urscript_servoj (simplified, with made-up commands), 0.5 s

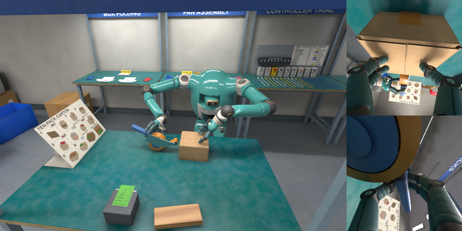R joints 76 75 -78 110 -39 -65 102, 666 -289 130, 100 -1 9, -8 35 93, 16, tips 0 -19 146, 12 13 146, -12 14 146. L joints 99 57 -59 89 -76 66 64, 582 42 127, 6 -58 -81, 97 22 -8, 66, tips 0 42 145, 12 -42 147, -12 -41 146. Torso joints 375. Base. Camera 1510 233 765, -82 -33 -46, -37 93 -1
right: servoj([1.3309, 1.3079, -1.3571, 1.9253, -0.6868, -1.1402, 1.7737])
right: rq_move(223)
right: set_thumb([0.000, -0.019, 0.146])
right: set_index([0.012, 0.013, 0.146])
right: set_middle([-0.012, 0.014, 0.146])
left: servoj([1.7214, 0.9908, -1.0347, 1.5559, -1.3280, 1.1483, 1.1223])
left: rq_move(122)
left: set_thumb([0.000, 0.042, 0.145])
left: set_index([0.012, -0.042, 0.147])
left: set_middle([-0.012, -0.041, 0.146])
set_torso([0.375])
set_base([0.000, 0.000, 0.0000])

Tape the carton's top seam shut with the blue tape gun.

right: servoj([1.3282, 1.2716, -1.3507, 1.9284, -0.6838, -1.1600, 1.7483])
right: rq_move(252)
right: set_thumb([0.000, 0.005, 0.134])
right: set_index([0.012, -0.003, 0.139])
right: set_middle([-0.012, -0.003, 0.139])
left: servoj([1.7146, 0.9809, -1.0424, 1.5408, -1.3315, 1.1490, 1.1147])
left: rq_move(110)
left: set_thumb([0.000, 0.046, 0.146])
left: set_index([0.012, -0.043, 0.147])
left: set_middle([-0.012, -0.041, 0.147])
set_base([0.000, 0.000, -0.0001])
